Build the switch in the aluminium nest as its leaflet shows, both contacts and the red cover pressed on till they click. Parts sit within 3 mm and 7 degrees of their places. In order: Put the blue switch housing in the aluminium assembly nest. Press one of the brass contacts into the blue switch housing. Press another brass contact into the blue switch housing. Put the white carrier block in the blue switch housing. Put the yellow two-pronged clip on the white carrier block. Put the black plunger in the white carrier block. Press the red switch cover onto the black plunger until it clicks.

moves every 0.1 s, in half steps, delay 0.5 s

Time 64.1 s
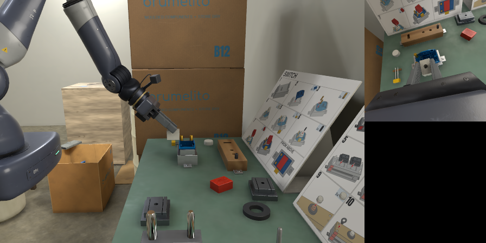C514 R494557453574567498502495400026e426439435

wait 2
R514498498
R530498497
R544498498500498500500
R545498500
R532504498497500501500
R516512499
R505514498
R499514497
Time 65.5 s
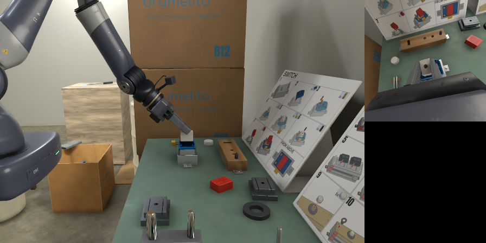C514 R505559453574568498503494400026e432442435

R499506497
R499502497
hold
hold
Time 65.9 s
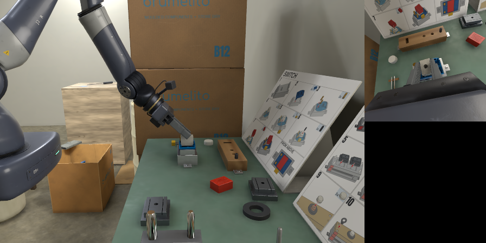C514 R505562453574568498503494400026e434445436

R498502499502500501510
R498502499502500501507
hold
R499498497
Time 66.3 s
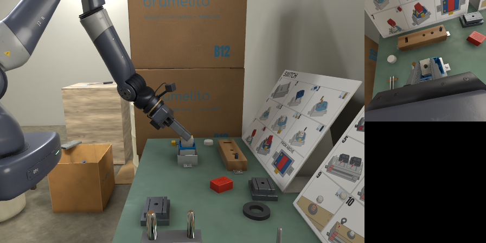C514 R505563453574567498503494400026e435446437

hold
hold
hold
R496482498
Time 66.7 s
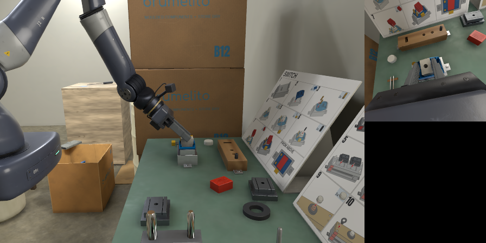C514 R505564453574567499503495400033e436446437

R495466502
R488462510
R483472520499500497513
R474488547501500494500
R467502573505500491500
R464512589505500491500
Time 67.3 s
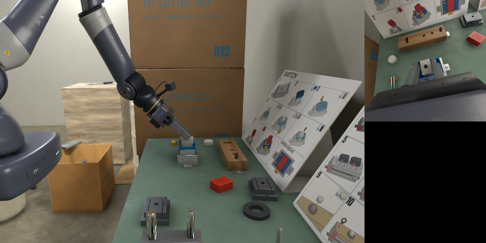C514 R504561453574567498503495400033e435445436

R463522591505500491500
R464532585505500489500
R468540571505500491500
R479536550504500493500
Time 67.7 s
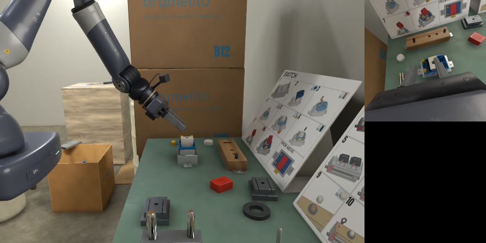C514 R500557461576565499503495400046e429442438

R487526529
R493514514501498498500
R495506506
R497500501501500498500
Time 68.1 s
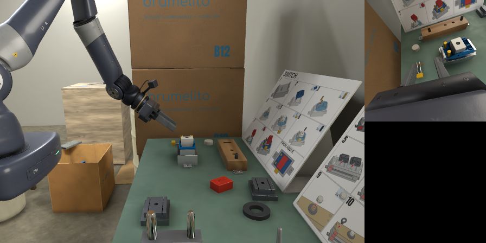C514 R492563480580560501502499400046e425449452

hold
hold
hold
hold
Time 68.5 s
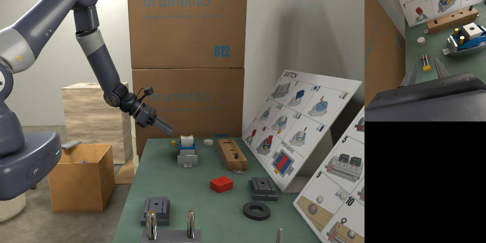C514 R489568486582558502503500400046e424456461

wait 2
R503510499500500500490
R506522501
R509532500500502500500
R509538500
R504534500
R500524500
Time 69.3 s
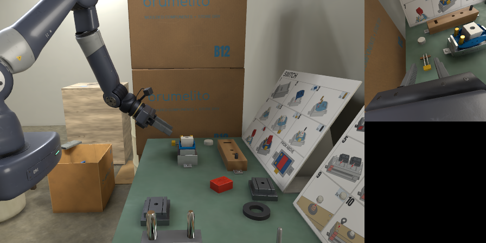C514 R489568487582557502502500400046e424456461

R499512497502500501500
R499504497
hold
R498498499500500500464
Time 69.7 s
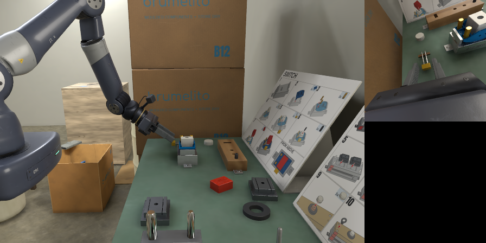C514 R491576487582557501501500400036e427462464

hold
hold
hold
hold
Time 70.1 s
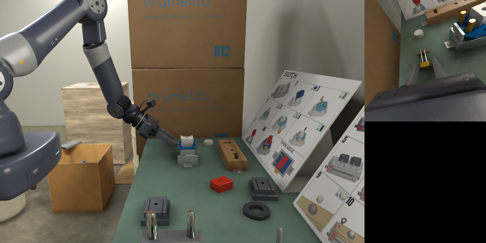C514 R491578487582558501501500400036e429465465

hold
hold
hold
R500482500
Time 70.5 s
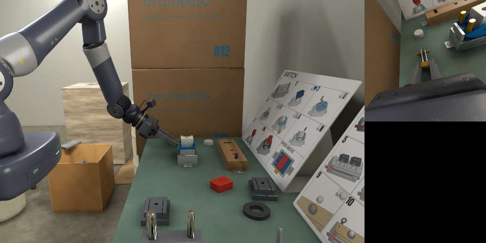C514 R491578487582558501501500400023e428465466

R499464497
R492460489
R484464478498500499500
R466474456497500501500
R452484431496500500500
R454490414496500500500
R463492405496498500500
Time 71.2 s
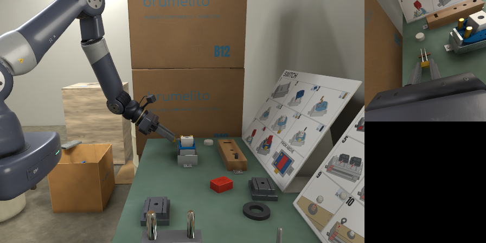C514 R491574487582558501501500400023e427462464

R481496405496498500500
R495498412496500500500
R502498434
R504498457
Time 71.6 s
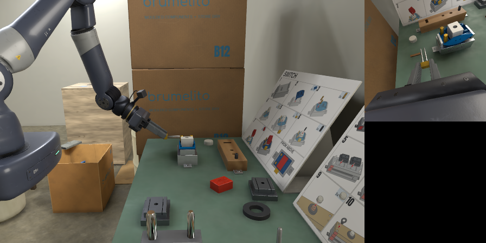C514 R483569476582558500502498400023e424454460

R504500475
R502500487
hold
R499498497
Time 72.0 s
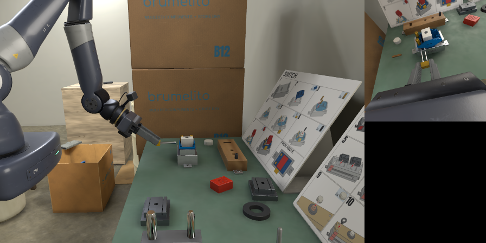C514 R480568458582558500503495400023e427451453

hold
hold
hold
hold
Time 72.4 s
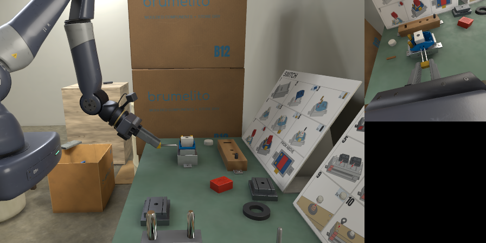C514 R481568452582558499503495400023e430451450

hold
hold
hold
R506500501498500499500
R514500503
R515500501
R512498499
R507498499
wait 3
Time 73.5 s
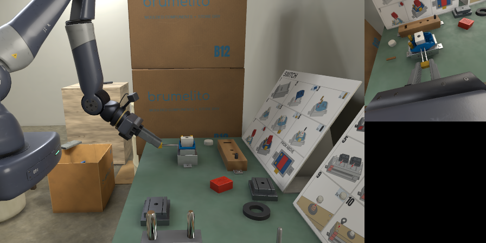C514 R482568452582557499503494400023e431451450

R507498499
R519500498
R528500498
R531500500500498500500
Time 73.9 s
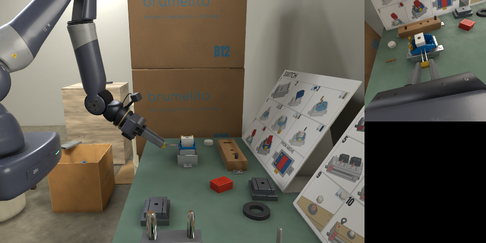C514 R484568453582557498502494400023e432451449

R531498500
R531498500
R527500500
R518500500
R509498500
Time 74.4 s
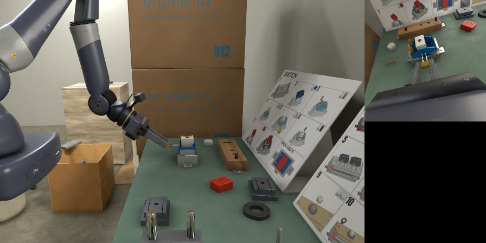C514 R487569453582557498502494400023e434451448

hold
hold
R502500501500500500510
R500500500500500500509
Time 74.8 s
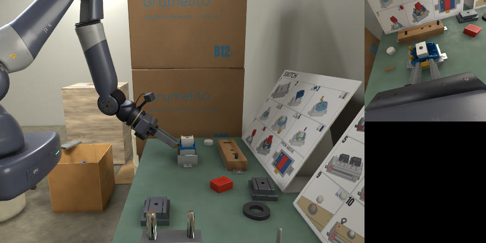C514 R495569453582557499503493400023e436452445

hold
R501498498
hold
hold
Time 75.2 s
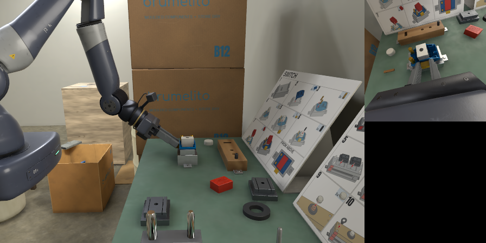C514 R496568453582558498503493400023e437452445

hold
R492482498
R487462498
R490446497
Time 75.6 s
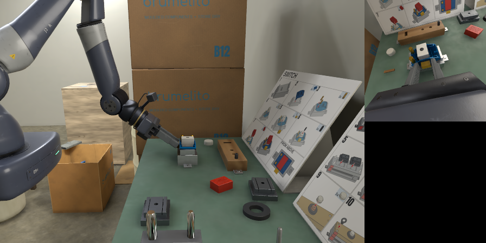C514 R496568453582558498503493400032e437452445

R503440495502500501494
R529456483
R556480470502500501500
R580500462504500502500
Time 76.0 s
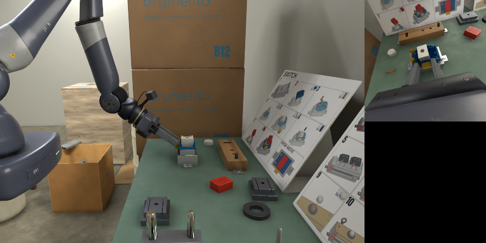C514 R495566453582557498503493400032e436451444

R591512457505500503500
R596516452504500504500
R596514452504500504500
R590512456505500503500
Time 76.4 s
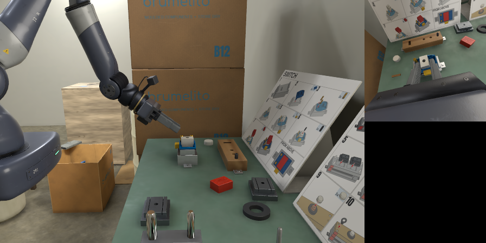C514 R498556451581558499503494400026e429442437

R578510461
R557504471502500501500
R539502480502500501500
R522500488
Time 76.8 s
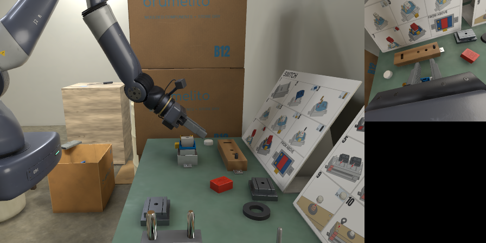C514 R519558441580560501503497400026e439445428

R507498495
R501498498
hold
hold
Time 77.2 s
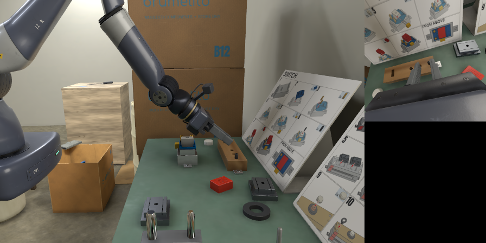C514 R535560434579561502503499400026e448451422

hold
hold
hold
hold
R508514497502502501496
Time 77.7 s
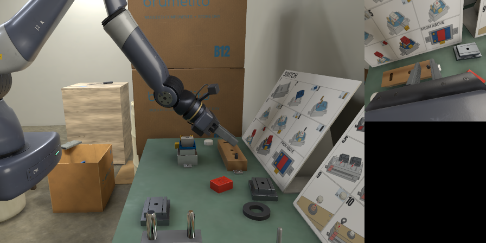C514 R537560433579561502503499400026e449452420

R515532497
R514540498
R510538498
R505522498
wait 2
R498498499502500501478
hold
